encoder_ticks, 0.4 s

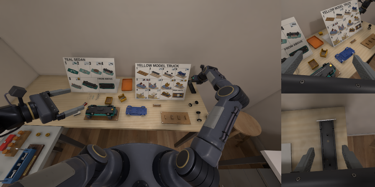R joints 30 61 18 41 -28 52 -18, 699 -470 857, 41 0 -91, 1 -100 0, 60. L joints 51 -27 -7 123 50 82 60, 291 304 1144, 71 -55 -44, -66 -74 -13, 110. Torso joints 489. Base. Camera 48 1 1497, 62 2 -78, 3 -100 0
2390,2739,2251,2509,1730,2634,1842,60,2634,1740,1966,3446,2617,2981,2731,110,489,0,0,2048

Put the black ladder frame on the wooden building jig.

2395,2755,2248,2510,1730,2616,1840,60,2634,1740,1967,3446,2617,2981,2731,110,489,0,0,2048
